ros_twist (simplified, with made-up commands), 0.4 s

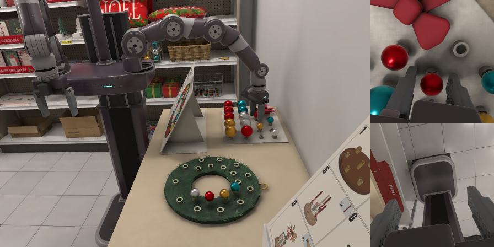R 348 -28 262, 0 0 -100, 0 -100 0, 94. L -42 693 32, 1 -1 -100, 86 50 0, 44. Base. Camera 1136 501 616, -88 -12 -46, -9 99 -8

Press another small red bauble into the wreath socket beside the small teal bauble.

right_twist: {linear: {x: 0.000, y: 0.000, z: 0.000}, angular: {x: 0.00, y: 0.00, z: 0.00}}
right_gripper: {position: 0.094}
left_twist: {linear: {x: 0.000, y: 0.000, z: 0.001}, angular: {x: -0.01, y: 0.00, z: 0.00}}
left_gripper: {position: 0.000}
cmd_vel: {linear: {x: 0.000, y: 0.000}, angular: {z: 0.000}}
